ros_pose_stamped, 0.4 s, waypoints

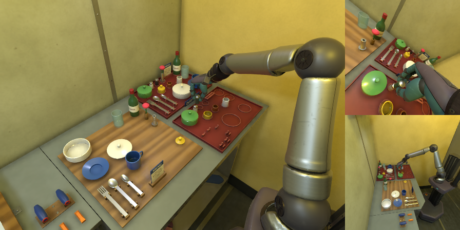R 462 -422 103, 1 0 -100, 94 -33 1, 14, tips 16 31 125, 24 60 126, 7 60 125, -10 42 56, -22 42 51. Base. Camera 256 357 707, 29 -69 -67, -92 -40 1
pose: {position: {x: 0.4625, y: -0.4216, z: 0.1028}, orientation: {x: 0.816, y: 0.578, z: 0.002, w: 0.004}}
gripper: {position: 0.0142}
thumb: {thumb_x: 0.0156, thumb_y: 0.0306, thumb_z: 0.1245}
index: {index_x: 0.0241, index_y: 0.0600, index_z: 0.1263}
middle: {middle_x: 0.0066, middle_y: 0.0596, middle_z: 0.1250}
ring: {ring_x: -0.0100, ring_y: 0.0425, ring_z: 0.0561}
little: {little_x: -0.0218, little_y: 0.0418, little_z: 0.0511}
base: {forward: 0.0000, left: 0.0000, turn_left: 0.000}

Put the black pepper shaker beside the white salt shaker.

pose: {position: {x: 0.4581, y: -0.4712, z: 0.0482}, orientation: {x: 0.817, y: 0.577, z: 0.001, w: 0.006}}
gripper: {position: 0.0004}
thumb: {thumb_x: 0.0178, thumb_y: 0.0449, thumb_z: 0.1205}
index: {index_x: 0.0221, index_y: 0.0498, index_z: 0.1230}
middle: {middle_x: 0.0063, middle_y: 0.0553, middle_z: 0.1232}
ring: {ring_x: -0.0100, ring_y: 0.0421, ring_z: 0.0560}
little: {little_x: -0.0213, little_y: 0.0415, little_z: 0.0511}
